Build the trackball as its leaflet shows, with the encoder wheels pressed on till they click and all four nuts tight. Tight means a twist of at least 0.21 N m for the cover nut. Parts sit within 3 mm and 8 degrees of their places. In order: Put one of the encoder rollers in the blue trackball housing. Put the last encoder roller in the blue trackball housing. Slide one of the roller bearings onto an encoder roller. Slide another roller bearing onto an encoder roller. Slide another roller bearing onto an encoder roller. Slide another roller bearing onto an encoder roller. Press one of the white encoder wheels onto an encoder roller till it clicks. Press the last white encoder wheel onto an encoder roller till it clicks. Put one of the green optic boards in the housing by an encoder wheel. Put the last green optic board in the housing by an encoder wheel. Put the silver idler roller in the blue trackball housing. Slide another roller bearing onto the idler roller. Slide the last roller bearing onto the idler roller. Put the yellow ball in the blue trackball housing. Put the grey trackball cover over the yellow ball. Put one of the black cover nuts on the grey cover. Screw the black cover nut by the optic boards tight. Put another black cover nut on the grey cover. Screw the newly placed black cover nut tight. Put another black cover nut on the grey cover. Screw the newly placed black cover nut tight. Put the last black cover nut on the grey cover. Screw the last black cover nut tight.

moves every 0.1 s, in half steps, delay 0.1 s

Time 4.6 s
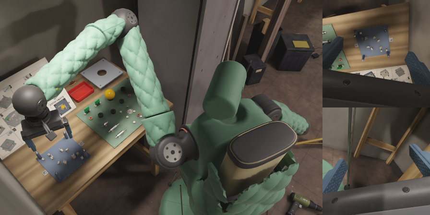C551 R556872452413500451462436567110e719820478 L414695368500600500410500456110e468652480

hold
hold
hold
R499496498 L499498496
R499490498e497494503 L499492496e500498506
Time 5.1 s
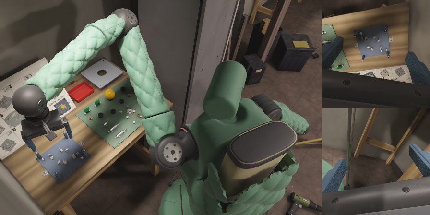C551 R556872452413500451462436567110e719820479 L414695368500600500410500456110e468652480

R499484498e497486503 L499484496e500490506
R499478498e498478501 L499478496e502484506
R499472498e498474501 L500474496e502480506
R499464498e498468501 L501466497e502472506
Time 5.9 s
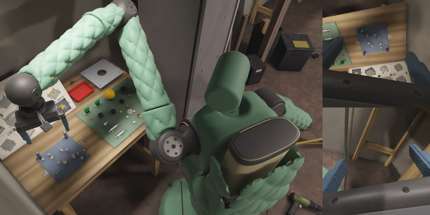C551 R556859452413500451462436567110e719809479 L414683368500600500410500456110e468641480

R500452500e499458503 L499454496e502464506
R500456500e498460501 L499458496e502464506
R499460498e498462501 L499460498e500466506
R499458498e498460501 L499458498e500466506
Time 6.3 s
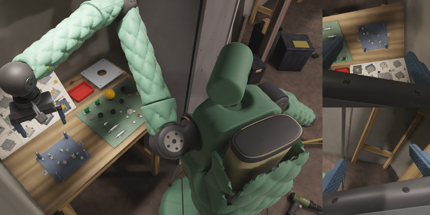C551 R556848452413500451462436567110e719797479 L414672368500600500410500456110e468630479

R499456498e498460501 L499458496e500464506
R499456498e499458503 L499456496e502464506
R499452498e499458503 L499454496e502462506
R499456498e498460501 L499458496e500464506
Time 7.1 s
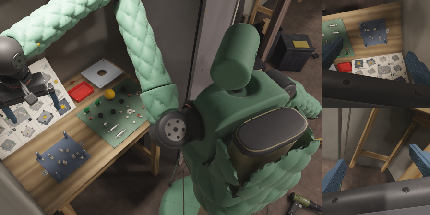C551 R556830452413500451462436567110e719779479 L414653368500600500410500456110e468611479

R499452498e499458503 L499454496e502464506
R501458497e499460503 L499458496e500466506
R499460498e498460501 L499460496e500466506
R500454500e498458501 L499456496e502464506
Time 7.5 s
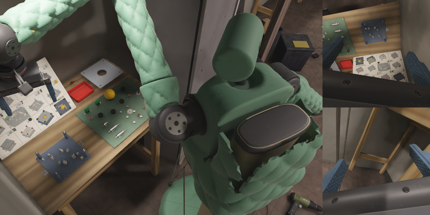C551 R556822452413500451462436567110e719772479 L414645368500600500410500456110e468604479

R499454498e499458503 L499456496e502464506
R499458498e497460503 L499458496e503466507
R499460498e496460501 L499460496e501466508
R499456498e498458501 L499458496e501464508
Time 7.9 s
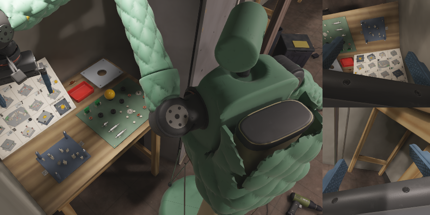C551 R556812453413500451462436567110e719760479 L414635368500600500410500456110e468593479

R499450498e498456501 L499454496e502462506
R499454498e499458503 L500456496e503464507
R501458497e497460503 L500458496e503466507
R499456498e499460503 L499456496e503466507
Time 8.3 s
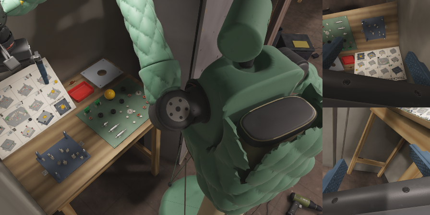C551 R556803453413500451462436567110e719753479 L414627368500600500410500456110e468586479

R499456498e496460501 L499458496e500466506
R499456498e496460501 L499460496e500466506
R499456498e496458501 L499456496e503464507
R499456498e497460503 L499456496e503464507
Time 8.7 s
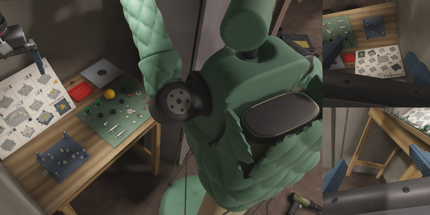C551 R556793453413500451462436567110e719742479 L414617368500600500410500456110e468574479

R499454496e497458503 L499456496e502464506
R499452498e499458503 L499454496e500464506
R499456498e498460501 L499458496e500466506
R501458497e497462503 L500460496e503468507
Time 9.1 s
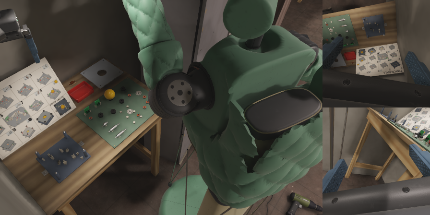C551 R556785453413500451462436567110e719735479 L414608369500600500410500456110e468567479

R499458498e497460503 L499460496e503466507
R499460498e496462501 L498460494e500466506
R499462496e496462500 L498464494e498468507
R499468496e496466500 L499470496e499470509
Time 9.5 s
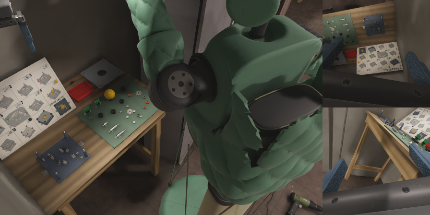C551 R556776453413500451462436567110e719724479 L414599368500600500410500456110e468557479

R499474498e496472500 L499474496e502478510
R499482498e496482501 L500482496e501490508
R499488498 L500490496e503500507
hold
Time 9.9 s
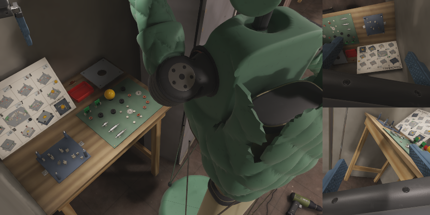C551 R556772453413500451462436567110e718720479 L414596368500600500410500456110e468552480

hold
hold
R508524503495518498500e508504467 L502490471493482505500
R518554508490534495500 L504482449488462509500
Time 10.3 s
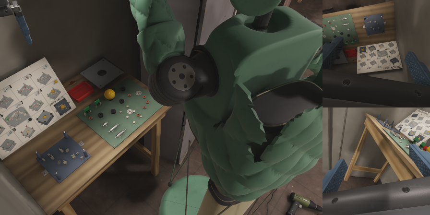C551 R557774453410500456465437570110e719720476 L415595367498600498413498451110e466553480

R523568508486542492500 L507476441485456510500
R523570508484544493500 L509472445482456514500
R524572512484546493500 L508466454478454515500
R527576515484548493500e496524347 L510458464477454518500
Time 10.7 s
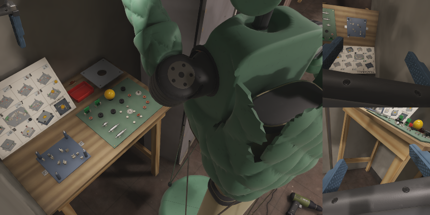C551 R562789456401501485487447584110e723724448 L417589356492598483435482427110e456561481

R531584518482550492500e480524329 L509450473476454520500
R533588517482552492500e461526303 L510444481473452524500
R534584515484552491500e442522302 L506442487473456524500
R536586514482554492500e422518301 L504440494470458527500
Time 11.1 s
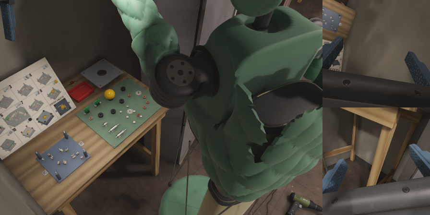C551 R568807460402507520516458590110e716729410 L418578352485591461467458415110e449576485

R536584516482552492500e404514316 L503440501470460529500
R532570509486542492500e411510356 L501440513469462531500
R517536504491522495500e449504425 L496438523466462535500
R505510502497508499500e482502475 L492436535463464538500
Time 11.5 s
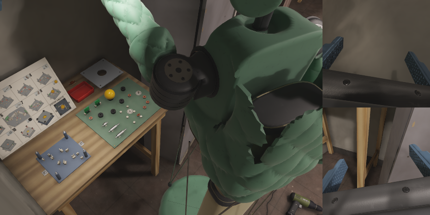C551 R574821461412514545538466586110e700731382 L418565354480574436504436424110e442597490

R501498504500502500500 L490438547463468538500
L488442556462472541500
L483448560461474543500
R501498497 L474456566460480546500
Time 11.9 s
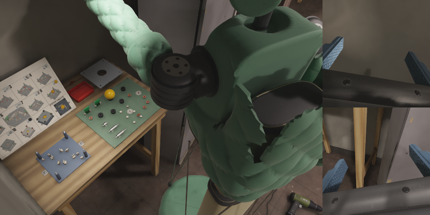C551 R574821462412514546539466586110e700731381 L414553367478546414541424449110e434625491

L466466571462486545500
L457478581460490546500
L451488588460494546500
L446498588461500543500
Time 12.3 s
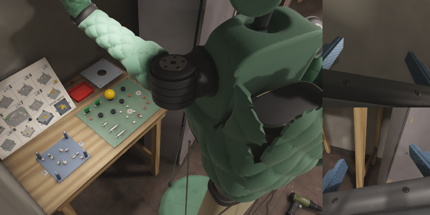C551 R574821462412514546539466585110e700731381 L405548385476512404569432474110e429656484

L443508585463506542500
L440518577464510540500
L436528572465514537500
L434536567468518534500
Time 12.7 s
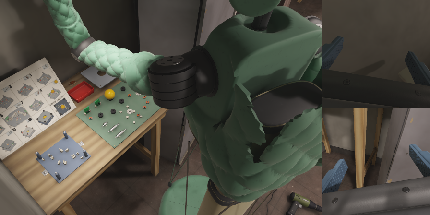C551 R574821462412514546539466586110e700731381 L392552403471478407586450485110e425687468

L431544559471522531500
L442540544477518524500
L473520519487510511500
L496502506
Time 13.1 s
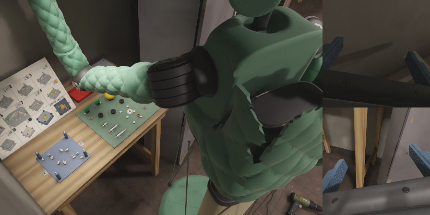C551 R574821462412514546539466585110e700731381 L379560412466458416591463482110e425705453

hold
hold
hold
hold
